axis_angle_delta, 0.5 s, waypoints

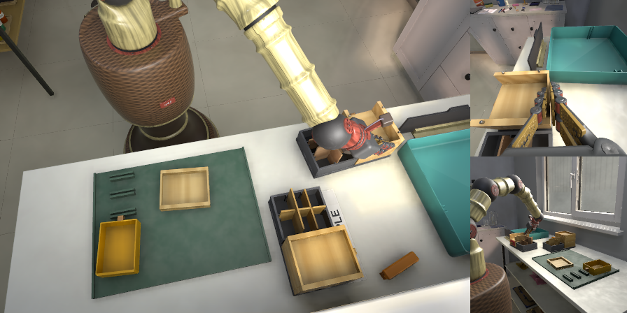R 797 406 101, 19 74 -64, 96 -27 -3, 5. Camera 939 -173 853, -40 25 -88, 55 84 -1

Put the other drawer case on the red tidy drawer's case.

position: 0.0 0.0 0.0; rotation: 0.40 -0.43 0.81 0.1; gripper: 1.7
